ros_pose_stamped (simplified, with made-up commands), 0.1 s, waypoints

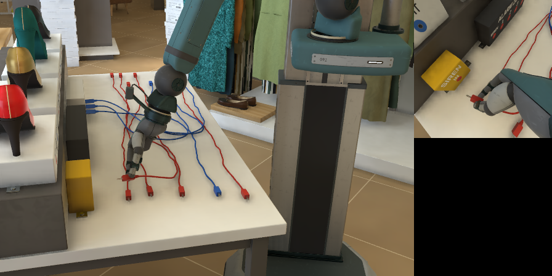R 466 -472 63, 77 -6 -64, -59 -46 -67, 1, tips 16 35 124, 16 58 126, 7 44 64. Base. Camera 1488 -175 628, -91 -11 -41, -12 99 2
pose: {position: {x: 0.4664, y: -0.4719, z: 0.0635}, orientation: {x: -0.766, y: 0.483, z: -0.377, w: 0.197}}
gripper: {position: 0.0014}
thumb: {thumb_x: 0.0155, thumb_y: 0.0350, thumb_z: 0.1244}
index: {index_x: 0.0158, index_y: 0.0584, index_z: 0.1255}
middle: {middle_x: 0.0065, middle_y: 0.0442, middle_z: 0.0639}
base: {forward: 0.0000, left: 0.0000, turn_left: 0.000}

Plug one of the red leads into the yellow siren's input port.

pose: {position: {x: 0.4669, y: -0.4894, z: 0.0551}, orientation: {x: -0.741, y: 0.519, z: -0.379, w: 0.196}}
gripper: {position: 0.0000}
thumb: {thumb_x: 0.0164, thumb_y: 0.0426, thumb_z: 0.1223}
index: {index_x: 0.0173, index_y: 0.0497, index_z: 0.1229}
middle: {middle_x: 0.0065, middle_y: 0.0452, middle_z: 0.0629}
